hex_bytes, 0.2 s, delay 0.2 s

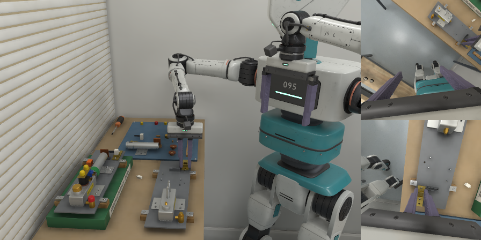R 17 626 1109, 1 100 0, -100 1 7, 20. L 303 340 891, 0 100 0, -65 0 76, 128. Base. Camera 664, 0 37 93, 100 0 0

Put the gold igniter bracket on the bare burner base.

7D77FF7FF800800800DA9800800800800800800000800800800
